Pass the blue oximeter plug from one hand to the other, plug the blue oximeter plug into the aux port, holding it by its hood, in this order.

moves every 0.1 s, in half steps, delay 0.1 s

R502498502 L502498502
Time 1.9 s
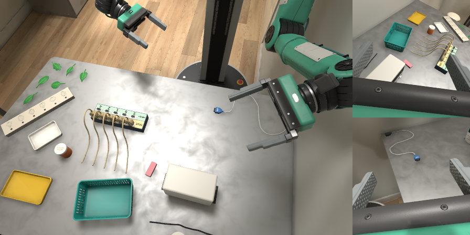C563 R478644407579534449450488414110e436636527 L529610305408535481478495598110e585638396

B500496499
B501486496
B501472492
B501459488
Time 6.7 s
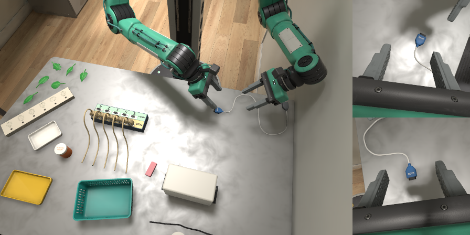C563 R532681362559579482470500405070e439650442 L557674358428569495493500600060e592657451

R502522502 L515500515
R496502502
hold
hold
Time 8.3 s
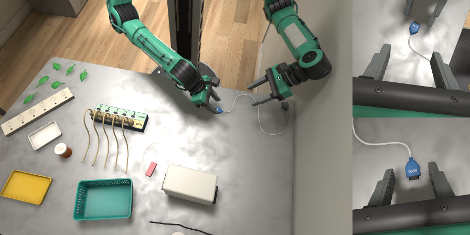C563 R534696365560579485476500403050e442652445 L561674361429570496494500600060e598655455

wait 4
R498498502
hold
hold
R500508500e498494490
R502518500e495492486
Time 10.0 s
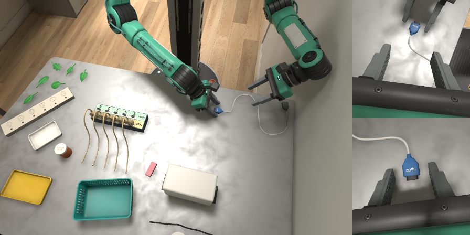C563 R534702364560579485476500403048e441651442 L561674361429570496494500600060e598654455

R498498502500500500462
hold
hold
hold
R498466502 L470500503500512500500
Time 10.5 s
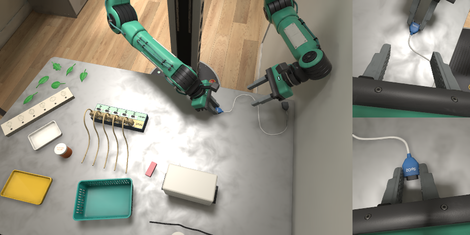C563 R534702364559579485476500403024e441651442 L561674361429570496494500600060e598654455

R498434502 L440502507500522500500
R492420500 L424504505500528500500e508492462
R488422503 L424504507500528500500e514488459
R484422503 L428502507500526500500
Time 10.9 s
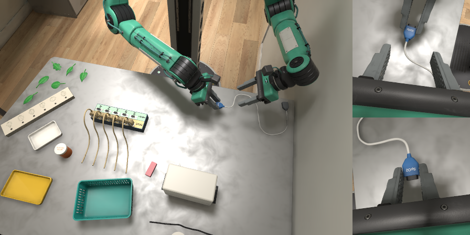C563 R533690364559579485475500403024e439650441 L549676362429571507510500599060e598654451

R484428503e481490483 L432502507500524500500
R488454503 L456500504500516500500
hold
hold
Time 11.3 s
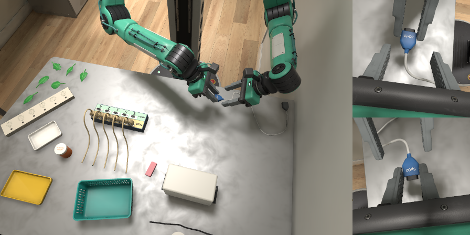C563 R530678364559579485475500403024e435649439 L537676363431571517524500597060e596654443

hold
hold
hold
L488504501
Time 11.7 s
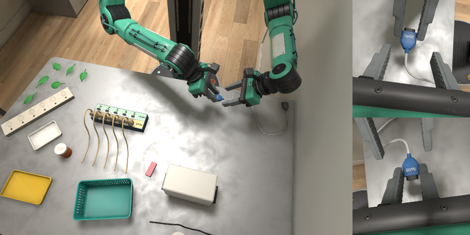C563 R531678364559579485476500403024e435649439 L538676363431570517524500597060e596654443

L478510499
L474514499
L476514501
L478516505
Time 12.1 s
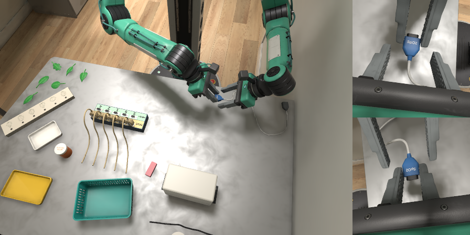C563 R531678364559579485475500403024e435649439 L534679362431570517524500597060e594654442

L480516507
L488510505
hold
hold
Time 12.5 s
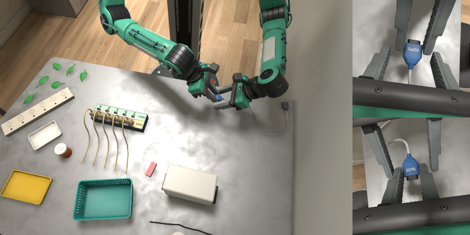C563 R531678364559579485476500403024e435649439 L531682362431570517524500597060e592656443

hold
L498498504500500500460
L498498504500500500460
L498498502500500500460
L500498502500500500466
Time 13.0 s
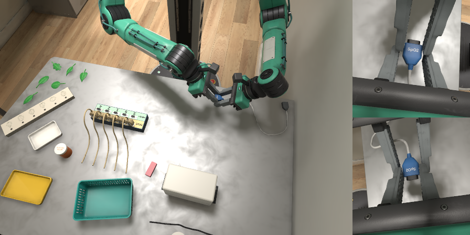C563 R531678364559579485476500403024e435649439 L531682363431570517524500597025e592656443

hold
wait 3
R498498502500500500536
hold
hold
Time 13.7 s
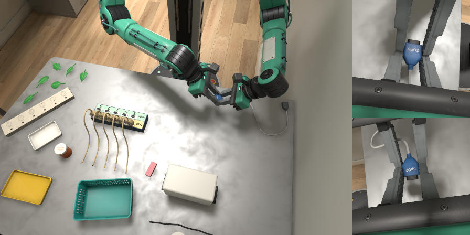C563 R531678364559579485476500403029e435649439 L531682363431570517524500597024e592656443

L498498502
hold
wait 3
R476476509 L500498490498484500500
R455456514 L499498478498468500500
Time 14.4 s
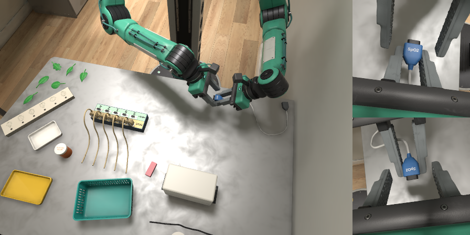C563 R531678364559579485476500403060e435649439 L531682363431570517524500597024e592656443

R437454517 L491498470500462500500
R431466519e442504511 L483498467500460500500
R425478519e439504515 L478500461500460500500
R425484519e441504519 L476500459498460498500
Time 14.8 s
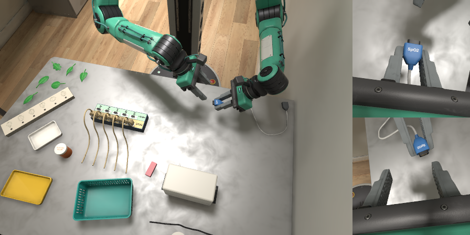C563 R519670367559579485475500403060e425650441 L529682356429570500499500600024e588658447

R425488521e443502525 L474498459498460498500
R425490519e443502525 L476498461498460500500
R425492521e443500526 L476498461500460500500
R425492519 L476500459500460500500
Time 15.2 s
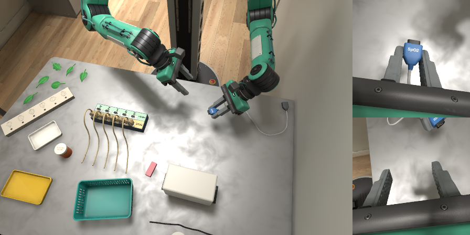C563 R503668371559579485475500403060e413651446 L525682347432570479471500596024e579661449

R423490519 L476500457498460500500
R423492519 L476500457498460498500
R425492521 L476498457500460498500
R425490521 L474498457500460498500
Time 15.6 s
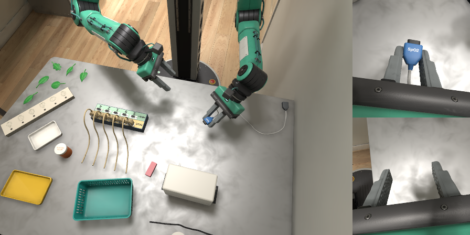C563 R487666375559579485475500403060e401650453 L520683338441570461445500583024e567663450

R425490519 L476498457498460500500
R429492517e445486526 L476500457498460500500
R456496512 L478502455500460500500
R484498507 L478504453500460498500
